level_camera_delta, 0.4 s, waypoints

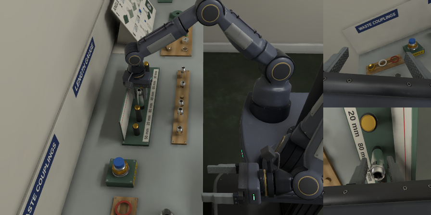R -141 959 937, 0 100 0, -98 0 18, 37. L 84 726 395, -97 21 15, 22 43 88, 110. Base. Camera 1047, -4 74 67, 100 5 0

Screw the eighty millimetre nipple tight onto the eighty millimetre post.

R500499500500394500500 L500500500500500500500 B500500500
